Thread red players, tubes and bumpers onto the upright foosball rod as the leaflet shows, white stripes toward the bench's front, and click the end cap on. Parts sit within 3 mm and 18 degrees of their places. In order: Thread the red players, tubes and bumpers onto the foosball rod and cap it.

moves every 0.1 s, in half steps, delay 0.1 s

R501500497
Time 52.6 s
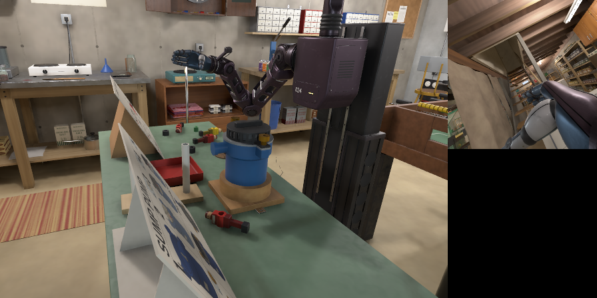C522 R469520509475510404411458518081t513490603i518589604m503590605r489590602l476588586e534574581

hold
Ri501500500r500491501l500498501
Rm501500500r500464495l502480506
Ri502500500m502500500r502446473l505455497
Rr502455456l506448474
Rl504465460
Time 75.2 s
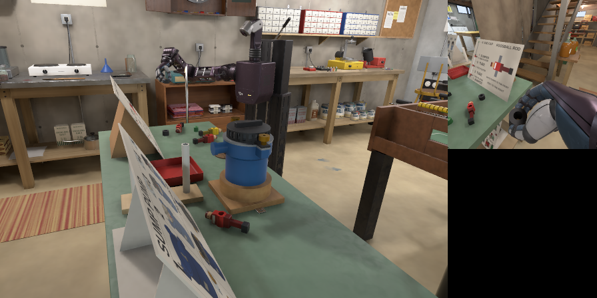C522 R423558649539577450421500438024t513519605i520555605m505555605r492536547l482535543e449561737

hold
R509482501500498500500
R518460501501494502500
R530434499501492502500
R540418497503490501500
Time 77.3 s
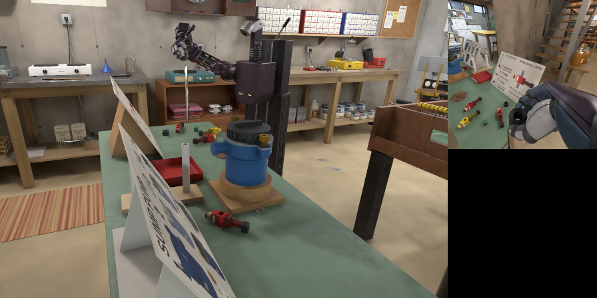C522 R448527643542580457428500431024t513519605i520555605m505555605r492536547l482535543e451529736

R510528492
R505532496
R502534499
R502536499
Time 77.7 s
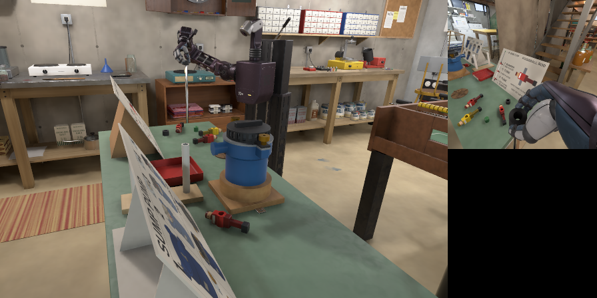C522 R450533642542581458429500430024t513519605i520555605m505555605r492536547l482535543e451530736

R501542497
R501554497
R502578499
R502600499
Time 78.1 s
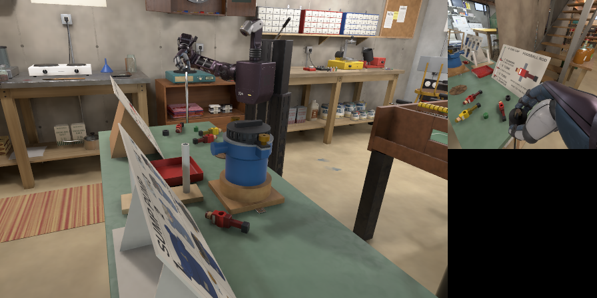C522 R450543642542581458429500430024t513519605i520555605m505555605r492536547l482535543e449538737

R501614497
R501616497e510612503
R502616499t501515496i498491497
R502616499
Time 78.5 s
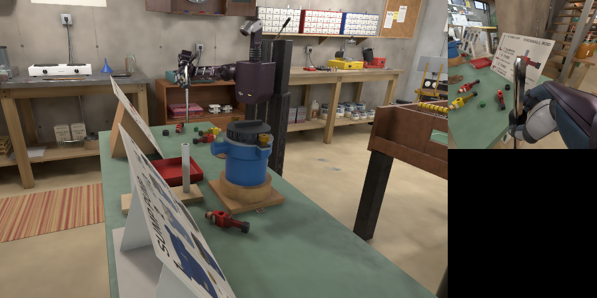C522 R450566642542580458429500430024t513519605i520555605m505555605r492536547l482535543e448560737

R502616499
R501616497
R502618499
R502616499
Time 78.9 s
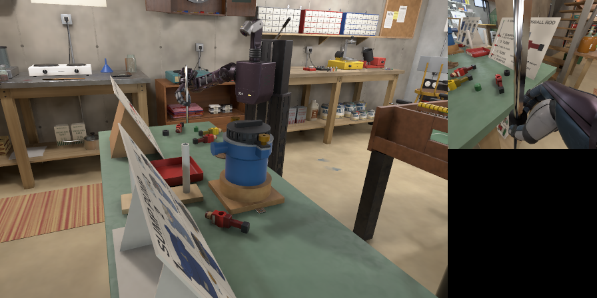C522 R450589641542580458429500430024t513519605i520555605m505555605r492536547l482535543e456579738

R502618499e551554510
R502616499
R502618499501502502500
R500616500
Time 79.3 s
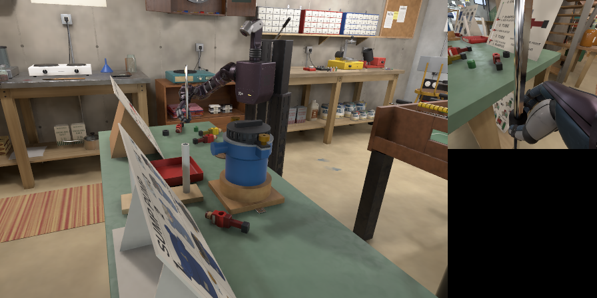C522 R450613642542580458429500430023t513519604i520555605m505555605r492536547l482535543e466591740

R499614498
R501614497
R502616499
R500618500
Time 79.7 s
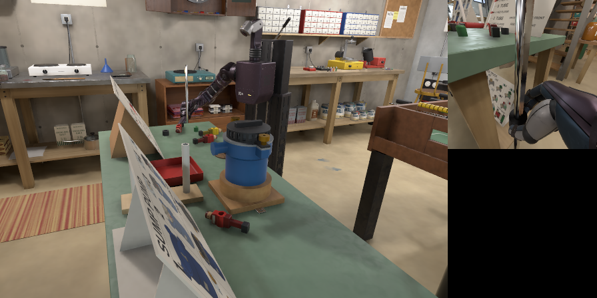C522 R450636641541581458428500430023t513519604i520555605m505555605r492536547l482535543e474600739

R500618500
R499616498
R500616500
R500616500
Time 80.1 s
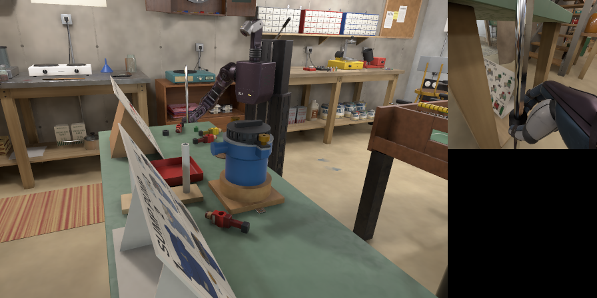C522 R450660641541581458428500430023t512519604i520555605m505555605r492536547l482535543e478606734

R500618500e507536452
R500614500e514542443
R500608500i499493498m501494498e523546435
R500600500e529546426
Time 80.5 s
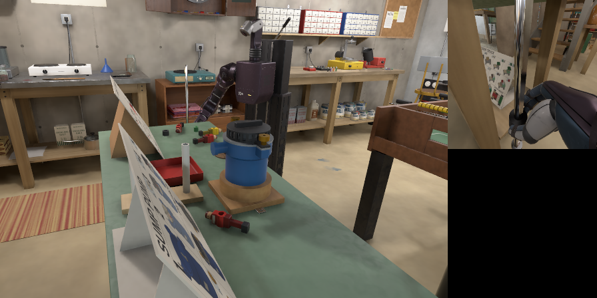C522 R450684642542580457428500430023t512519604i520555605m505555605r492536547l482535543e480613725

R500582500e526538431
R500564500
R500544500
R500530500
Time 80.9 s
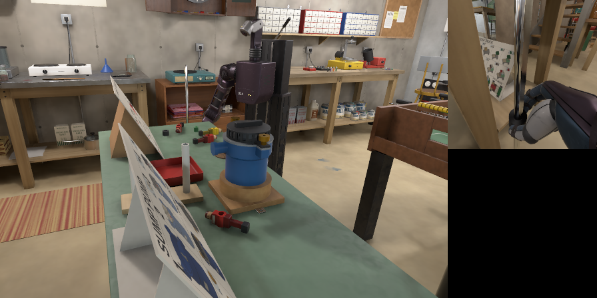C522 R450699641541580457428500430024t512519604i520555605m506555605r492536547l482535543e485621711

R502516499
hold
hold
hold
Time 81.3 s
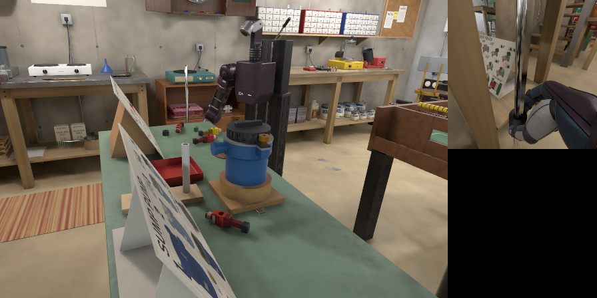C522 R450702641541581458428500430024t512519604i520555605m506555605r492536547l482535543e486622707

hold
hold
R500500500
hold
R500500500
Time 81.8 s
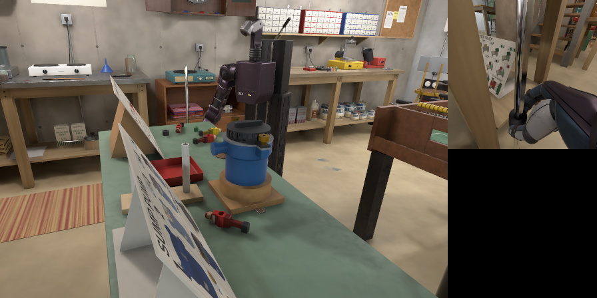C522 R450702642541581458428500430024t512519604i520555605m506555605r492536547l482535543e486622707

hold
hold
Rt501508499i499496499m500497499
Rt499500500i500499500m500499500
Rt500498500i500502500m500502500
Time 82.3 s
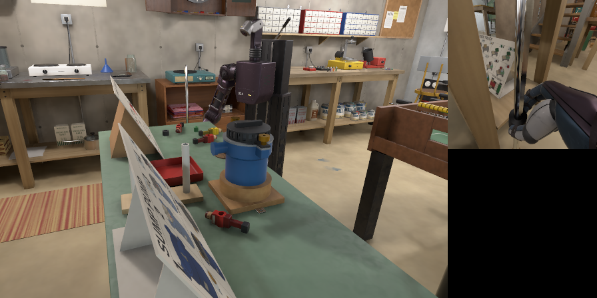C522 R450702642541581458428500430024t512519605i520555605m506556605r492536547l482535543e486622707

Rt500496500i500504500m500504500
Rt500491500i500512500m500513500r500500501l500500501
Rt501487499i500515500m500516499r500499504l500498504
Rt500492500i500512500m499512500r500499503l500499504
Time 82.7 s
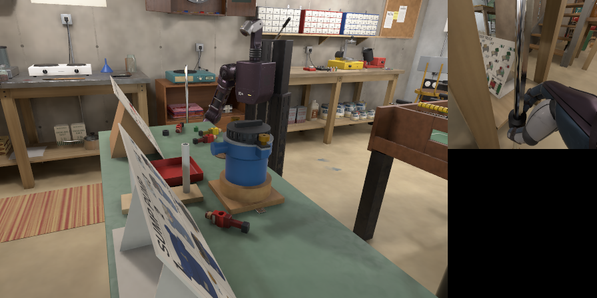C522 R450702642541581458428500430038t512513605i520563605m506564606r492536548l482535543e486622707

Ri500506500m499505500r500498505
Rr500500503l501499502
Rt500501500l501499503
Rr500500502l501499503
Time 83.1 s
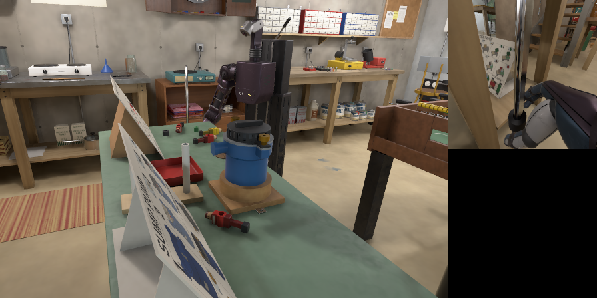C522 R450702642541581458428500430053t512506605i520572605m505572606r492535553l482533548e486622707

Rr500499502
Rr500499502l500500501
hold
R493492505
R478480515
R461458520500498500500
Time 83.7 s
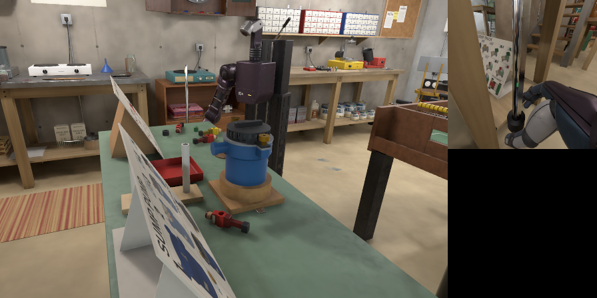C522 R449701642541581458428500430052t512507605i520572605m505572606r492534555l482532550e485622707

R448432516
R446410504500496500500
R449398492500496500500
R455392486499496498500
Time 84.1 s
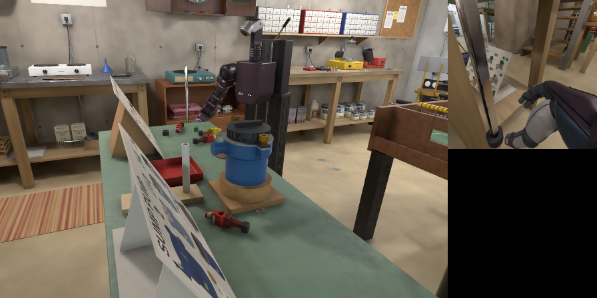C522 R439687645542581459430500429052t512507605i520572605m505572606r492534555l482532550e479617716

R464390480499496498500
R468386478499494498500
R474386478499494498500e446442526
R477386479497494499500e449442523
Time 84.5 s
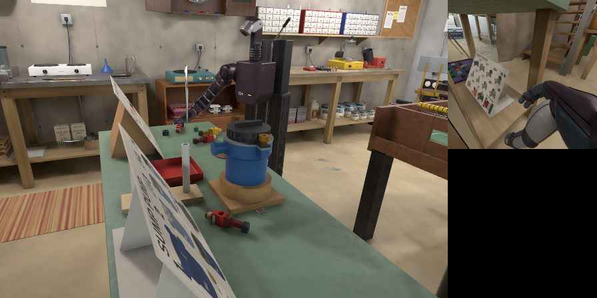C522 R432665641543581460432501427052t512507605i520572605m505572606r492534555l482532550e468606724

R484384481497494499500e454442520
R490384485499494498500e462444517
R497380486500492500500
R506382493500492500500
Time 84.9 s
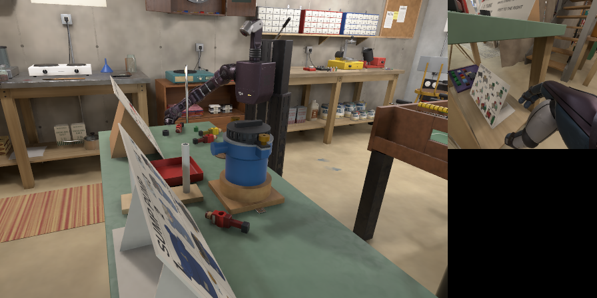C522 R429642638545580461435501424052t512507605i520572605m505572606r492534555l482532550e458594728

R515384500499492498500
R527388513497492499500
R538392524497490499500
R549408532499490498500e503420544
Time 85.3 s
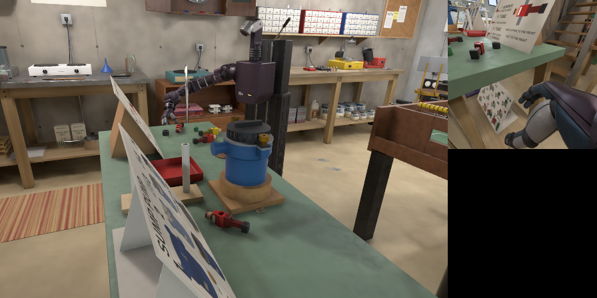C522 R432619639547580463439500421052t512507605i520572605m505572606r492534555l482532550e453580734

R556424538499490496500e531476546
R559440545499492496500e555528545
R566448558499494498500
R572458568500492500500
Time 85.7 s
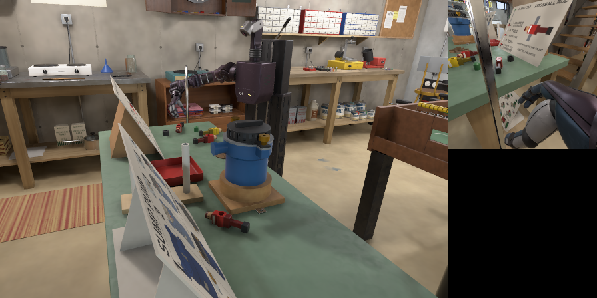C522 R443604647550579466444500417052t512507605i520572605m505572606r492534555l482532550e457573743

R570470567
R560482558501494497500
R546490544
R530496531
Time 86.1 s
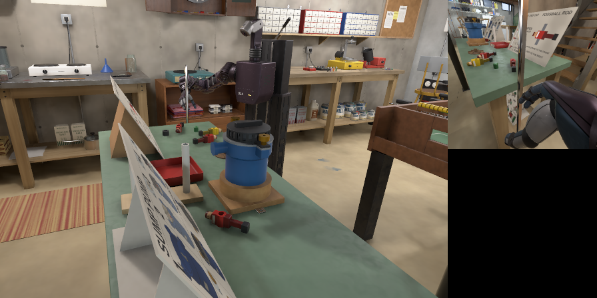C522 R456598660551579468447500415052t512507605i520572605m505572606r492534555l482532550e473582751

R515500516500498500500
hold
hold
hold
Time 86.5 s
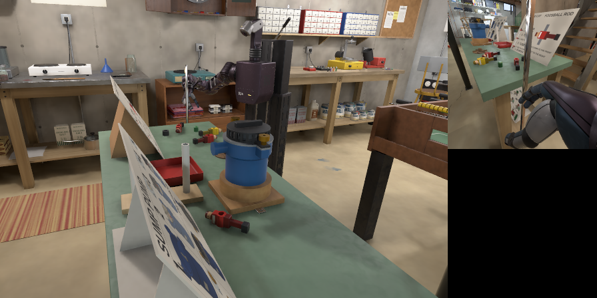C522 R459598663552579468448500415052t512507605i520572605m505572606r492534555l482532550e479585753

hold
hold
R500500496
hold
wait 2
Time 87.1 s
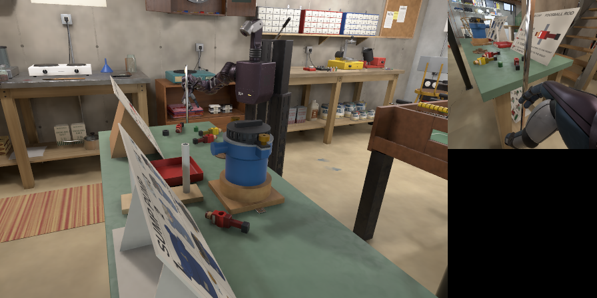C522 R459598663552579468448500415052t512507605i520572605m505572606r492534555l482532550e479584752

B498503495
B491512482
B483525465
R510496498500500500500 B476536449
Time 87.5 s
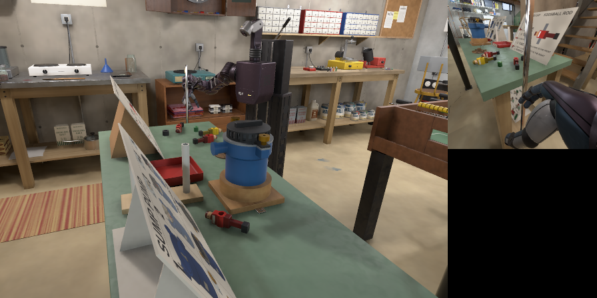C522 R460598665552579467446500416052t512507605i520572605m505572606r492534555l482532550e483584754

R508496499 B472543439
B471544437
B473542441
B478533452
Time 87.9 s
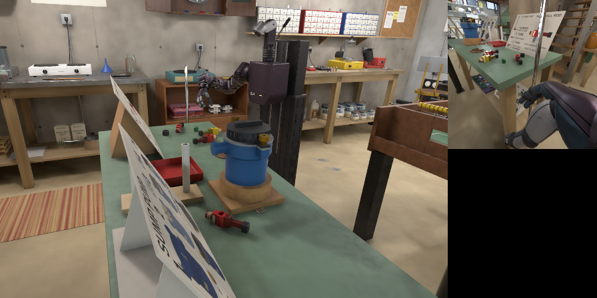C522 R478598675546579460435500424052t512507605i520572605m505572606r492534555l482532550e516584760

B486521469
hold
hold
hold
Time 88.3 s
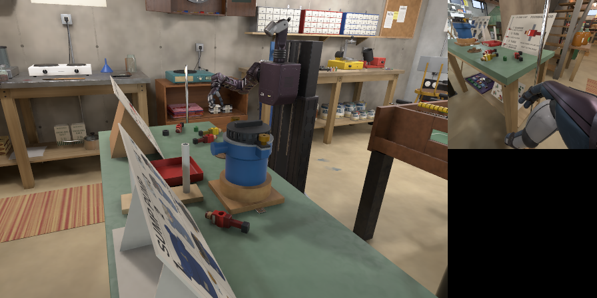C522 R493597681541579455426500433052t512507605i520572605m505572606r492534555l482532550e536584762

hold
hold
hold
hold
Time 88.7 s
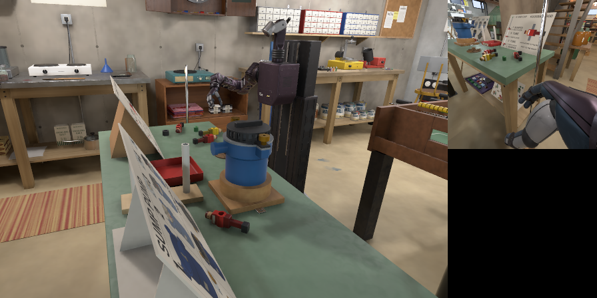C522 R492598681541579455426500433052t512507605i520572605m505572606r492534555l482532550e535585762

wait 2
R500500494499500498500
R498502490497502497500e496508495
R494502485496504495500e494516491
R493504481495504493500e490522487
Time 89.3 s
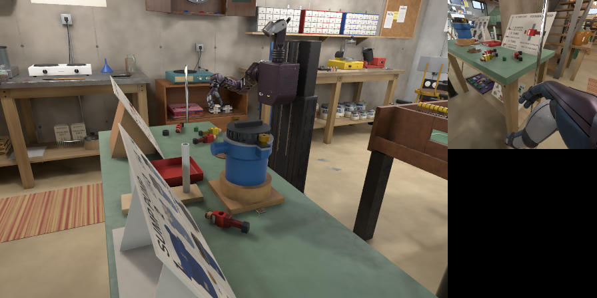C522 R491598681542578454426501433052t512507605i520572605m505572606r492534555l482532550e535585761

R492504475492504490500e487524484
R489504468491506488500e482528481
R489504461490506487500e476530477
R487504456490506485500e472532473
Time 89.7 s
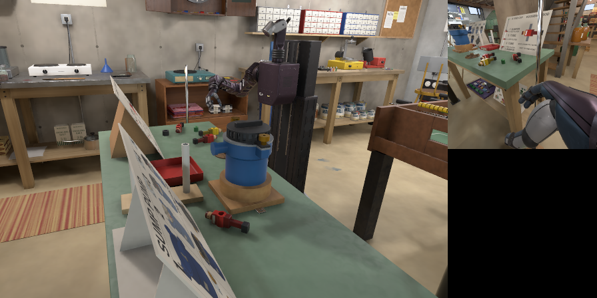C522 R490598676545573449424502435052t512507605i520572605m505572606r492534555l482532550e532589758

R486504449488506481500e468534468
R488500442488504481500e463534461
R488498434488502481500e457534457
R488496427490502480500e450532451
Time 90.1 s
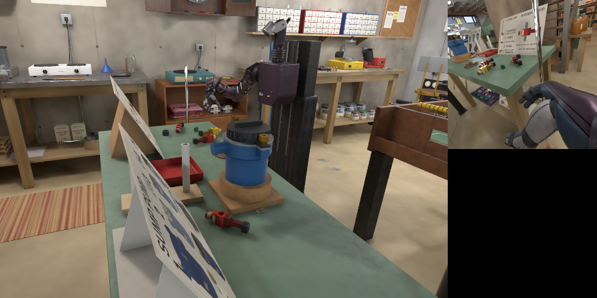C522 R488599666552563442422507437052t512507605i520572605m505572606r492534555l482532550e525596752

R490494422492502480500e447528448
R493492417494500479500e441522444
R495488412494498481500
R498484408497496482500
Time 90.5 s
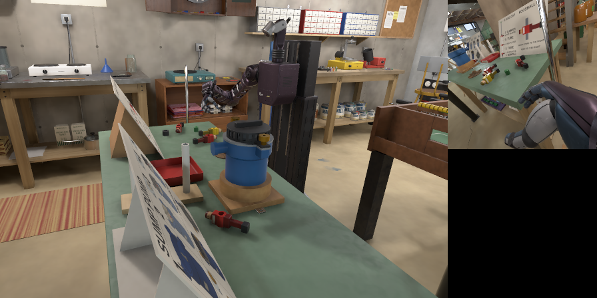C522 R486597651560551439424514437052t512507605i520572605m505572606r492534555l482532550e514601741

R501482407502496484500e430496433
R505482405507496484500e426484435
R508480406510496487500e426472433
R509480410512496491500e428466432
